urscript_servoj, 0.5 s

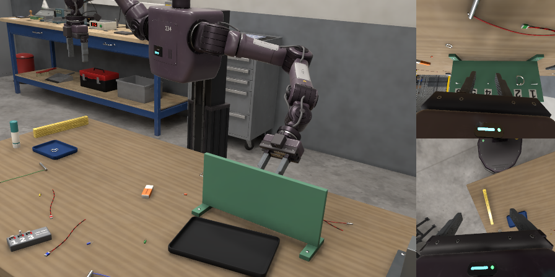R joints -22 140 45 121 -71 44 159, 395 -202 284, 0 0 -100, 0 100 0, 110. L joints 104 138 -112 97 -31 14 59, 290 694 92, 79 18 -59, -18 98 6, 44. Torso joints 732. Camera 1110 1350 592, -63 -69 -36, -75 66 4
servoj([-0.3774, 2.4478, 0.7810, 2.1160, -1.2339, 0.7656, 2.7666]) # right
rq_move(0) # right
servoj([1.8170, 2.4093, -1.9564, 1.6913, -0.5395, 0.2434, 1.0365]) # left
rq_move(153) # left
set_torso([0.732])

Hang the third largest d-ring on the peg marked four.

servoj([-0.3777, 2.4483, 0.7794, 2.1137, -1.2344, 0.7657, 2.7638]) # right
servoj([1.9654, 2.2355, -2.0607, 1.2081, -0.4577, 0.5178, 0.9744]) # left
